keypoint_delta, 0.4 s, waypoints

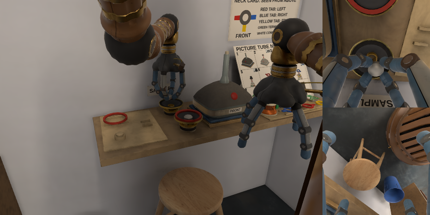R 322 342 579, 0 100 0, -92 0 -40, 195, tips 0 -110 179, 109 0 179, 0 109 179, -109 0 179. L 23 326 897, -1 100 -1, -35 -1 -94, 29, tips 0 23 179, 24 0 179, 0 -26 178, -25 0 179. Camera 1180, -1 39 92, 100 2 0

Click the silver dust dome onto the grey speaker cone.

R500500500500500500500500500r500500500 L509508502507501514497500486t500496498i494500498m500504498r506500498
